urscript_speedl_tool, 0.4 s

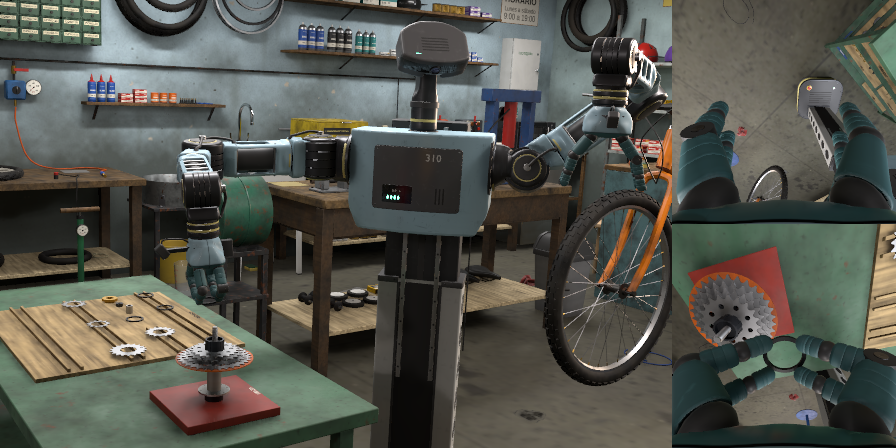R -226 421 1445, 6 100 3, -36 0 93, 19, tips 19 -17 109, 19 18 109, -19 18 110, -19 -17 109. L 490 151 1423, 0 100 0, -97 0 24, 112, tips 19 66 131, 19 -66 131, -19 -66 131, -19 66 131. Base. Camera 595, 1 17 98, 100 -4 0

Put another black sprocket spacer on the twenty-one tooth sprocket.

speedl(in_tool([0.007, -0.131, 0.025, 0.01, -0.02, 0.00]), a=5) # right
rq_move(246) # right
set_thumb([0.000, 0.000, 0.000]) # right
set_index([0.000, 0.000, 0.000]) # right
set_middle([0.000, 0.000, 0.000]) # right
set_ring([0.000, 0.000, 0.000]) # right
speedl(in_tool([0.000, -0.001, 0.000, 0.00, 0.00, 0.00]), a=5) # left
rq_move(0) # left
set_thumb([0.000, 0.000, 0.000]) # left
set_index([0.000, 0.000, 0.000]) # left
set_middle([0.000, 0.000, 0.000]) # left
set_ring([0.000, 0.000, 0.000]) # left
set_base([0.000, 0.000, 0.000])
